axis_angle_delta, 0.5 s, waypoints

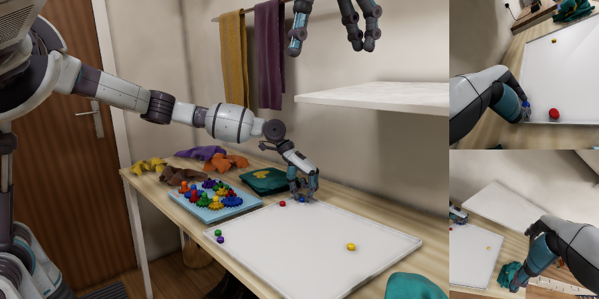R 566 -352 525, 0 0 -100, 100 0 0, 119, tips 21 -14 152, 30 130 154, 6 130 155. L 800 78 24, -6 -5 -100, -55 84 -1, 7, tips 21 -37 153, 24 -74 154, 9 -54 90. Camera 165 -845 518, 35 90 -26, 92 -38 -8

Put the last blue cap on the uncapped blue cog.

right position: 0.0 0.0 0.0; thumb: 0.0 0.0 0.0; index: 0.0 0.0 0.0
left position: -1.8 0.7 3.3; gripper: 0.0; thumb: 0.0 -0.5 -0.1; index: 0.1 0.4 0.0; middle: 0.0 0.0 -0.5
